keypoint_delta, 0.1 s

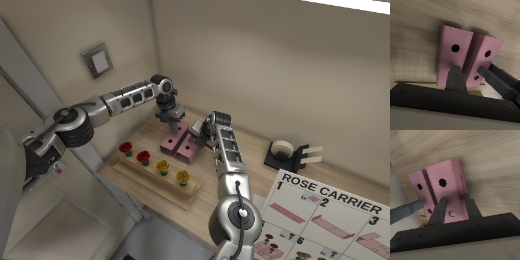R 17 594 432, -32 90 28, 81 41 -41, 39. L -70 574 476, 17 97 -16, 87 -22 -44, 0. Camera 655, 2 77 64, 100 -2 0

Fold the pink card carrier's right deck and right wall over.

R500501500504503498497499502 L497499505532494487461509522
